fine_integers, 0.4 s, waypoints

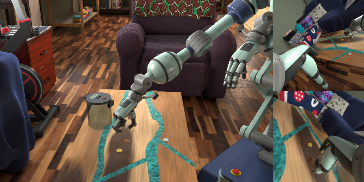R 698 -393 467, -1 1 -100, 100 -8 -1, 20, tips 17 22 106, 17 72 108, 7 43 74, -10 40 66. L 446 -76 730, 0 0 -100, -100 0 0, 96, tips 15 12 123, 21 -106 124, 4 -106 125, -13 -107 122. Camera 1318 357 1083, -61 -68 -41, -74 67 1
69810,-39256,46708,-23002,-21223,-7,2008,1676,2241,10608,1674,7154,10757,662,4343,7437,-953,4016,6648,44591,-7636,72996,22198,-22183,-13,9600,1503,1196,12309,2111,-10564,12424,395,-10617,12530,-1256,-10692,12153

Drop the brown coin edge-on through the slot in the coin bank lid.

69841,-39225,46733,-23004,-21225,-4,2000,1620,2255,10603,1690,7121,10717,663,4344,7448,-951,4016,6658,45629,-6222,73534,21029,-23819,800,9600,1503,1196,12310,2111,-10564,12425,395,-10617,12531,-1256,-10692,12153
